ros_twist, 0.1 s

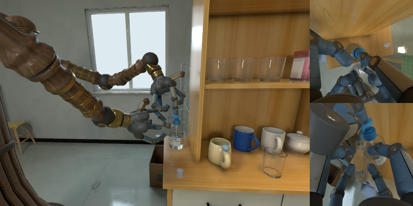R 845 92 99, 79 51 -35, -4 -52 -85, 49, tips 0 -34 178, 33 0 179, 1 35 179, -35 -1 179. L 902 97 174, 43 -35 -83, 52 -66 54, 16, tips 0 1 179, 34 0 132, 0 -34 132, -34 0 132. Camera 860 -563 372, -8 97 -23, 100 7 -2

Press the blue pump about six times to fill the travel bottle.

right_twist: {linear: {x: 0.001, y: -0.002, z: 0.000}, angular: {x: 0.00, y: 0.00, z: 0.00}}
right_gripper: {position: 0.035}
right_thumb: {thumb_x: 0.000, thumb_y: 0.000, thumb_z: 0.000}
right_index: {index_x: 0.000, index_y: 0.000, index_z: 0.000}
right_middle: {middle_x: 0.000, middle_y: 0.000, middle_z: 0.000}
right_ring: {ring_x: 0.000, ring_y: 0.000, ring_z: 0.000}
left_twist: {linear: {x: 0.001, y: -0.002, z: 0.000}, angular: {x: 0.00, y: 0.00, z: 0.00}}
left_gripper: {position: 0.014}
left_thumb: {thumb_x: 0.000, thumb_y: 0.000, thumb_z: 0.000}
left_index: {index_x: 0.000, index_y: 0.000, index_z: 0.000}
left_middle: {middle_x: 0.000, middle_y: 0.000, middle_z: 0.000}
left_ring: {ring_x: 0.000, ring_y: 0.000, ring_z: 0.000}
